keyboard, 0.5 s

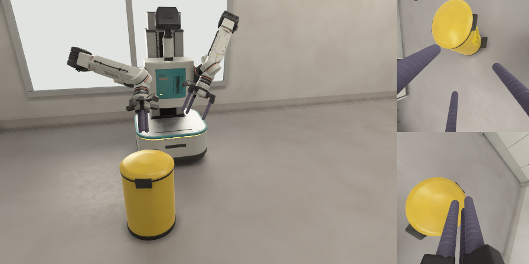R -230 490 1043, 12 75 -65, 14 -66 -74, 15. L -28 486 1240, -38 83 -41, -35 28 89, 116. Camera 1027, 1 43 90, 100 -1 0

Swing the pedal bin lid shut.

R> a14 r40 w47 z42
